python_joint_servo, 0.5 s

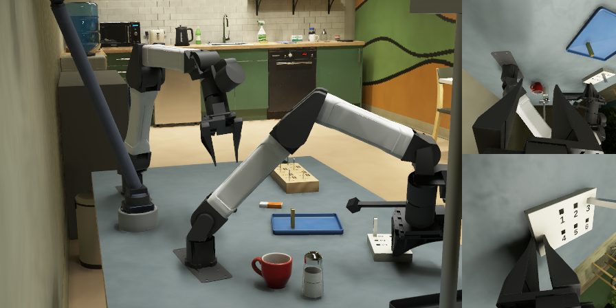R joints -34 43 70 66 65 -5, 438 -469 28, 25 35 -91, 43 80 42, 14. L joints 70 16 76 57 77 -35, 198 -110 175, -4 -53 -85, 95 -27 12, 50. Camera -363 -1510 526, 37 90 -22, 92 -38 -2
right.servo_j([-0.588, 0.752, 1.219, 1.158, 1.134, -0.080])
right.gripper.move(0.014)
left.servo_j([1.214, 0.287, 1.334, 1.002, 1.345, -0.608])
left.gripper.move(0.050)

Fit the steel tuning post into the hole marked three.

right.servo_j([-0.593, 0.765, 1.204, 1.171, 1.151, -0.077])
right.gripper.move(0.029)
